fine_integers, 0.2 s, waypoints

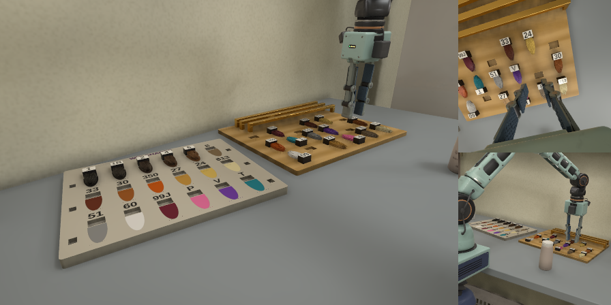R 519 -287 78, 4 0 -100, -13 -99 0, 36. Base. Camera 156 405 275, 73 -56 -40, -62 -78 -4
51881,-28715,7760,-31342,2018,-632,3609,0,0,0

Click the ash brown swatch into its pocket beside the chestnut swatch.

50166,-29964,6560,-31347,1972,-551,3610,2,-1,0
